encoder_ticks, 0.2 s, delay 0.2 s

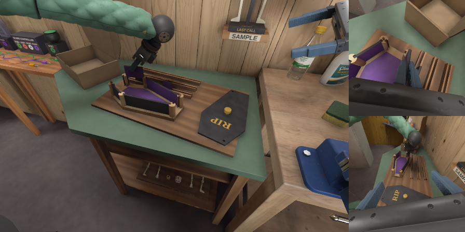R joints 62 64 -35 127 -61 56 -38, 614 -186 260, 20 90 -38, 96 -9 28, 110. L joints 118 41 -122 109 -94 108 150, 741 320 63, -1 66 -75, 100 2 0, 6. Torso joints 514. Camera 142 15 398, 71 15 -69, 20 -98 0
2751,2778,1647,3489,1353,2682,1618,110,3394,2518,659,3285,978,3274,3755,6,514

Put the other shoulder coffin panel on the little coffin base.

2751,2778,1647,3489,1353,2682,1618,110,3369,2513,642,3287,961,3247,3774,0,514
